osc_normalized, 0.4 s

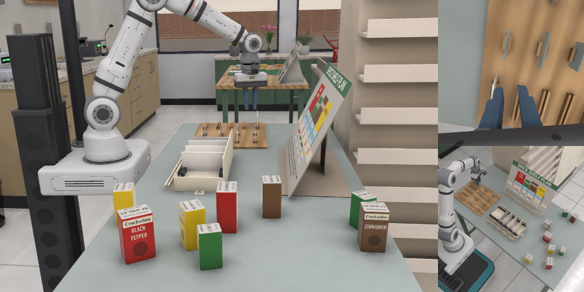R 552 166 102, 0 -1 -100, -98 -22 0, 18. Base. Camera 509 -1327 418, -5 95 -30, 100 4 -2

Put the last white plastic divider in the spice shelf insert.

[0.142, 0.377, -0.064, 0.009, -0.002, -0.342, 0.67, 0.000, 0.000, 0.000]
